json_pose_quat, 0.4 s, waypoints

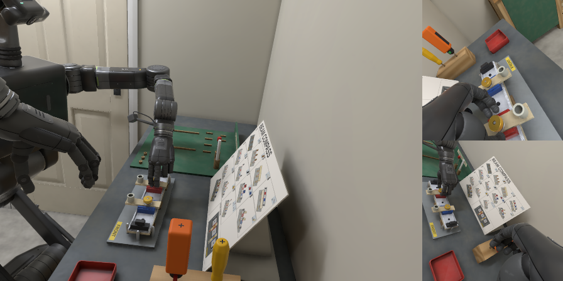R 518 -351 312, 0 0 -100, 64 77 0, 64, tips 14 7 124, 21 86 126, 4 87 126, -13 87 122, -27 89 109. L 494 38 75, 0 1 -100, -37 93 1, 31, tips 15 -24 124, 24 -70 125, 6 -70 125, -10 -40 66, -21 -39 60. Base. Camera 846 -651 593, -23 87 -43, 94 31 11
{"right": {"position": [0.518, -0.351, 0.312], "rotation": [0.001, 0.338, 0.941, 0.001], "gripper": 0.064, "thumb": [0.014, 0.007, 0.124], "index": [0.021, 0.086, 0.126], "middle": [0.004, 0.087, 0.126], "ring": [-0.013, 0.087, 0.122], "little": [-0.027, 0.089, 0.109]}, "left": {"position": [0.494, 0.038, 0.075], "rotation": [0.002, -0.187, 0.982, 0.003], "gripper": 0.031, "thumb": [0.015, -0.024, 0.124], "index": [0.024, -0.070, 0.125], "middle": [0.006, -0.070, 0.125], "ring": [-0.010, -0.040, 0.066], "little": [-0.021, -0.039, 0.060]}, "base": [0.000, 0.000, 0.000]}

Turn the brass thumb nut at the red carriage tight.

{"right": {"position": [0.518, -0.352, 0.312], "thumb": [0.015, 0.007, 0.124], "middle": [0.004, 0.087, 0.125], "ring": [-0.013, 0.087, 0.121]}, "left": {"rotation": [0.001, -0.484, 0.875, 0.005], "gripper": 0.032, "index": [0.023, -0.070, 0.125], "little": [-0.021, -0.040, 0.059]}}
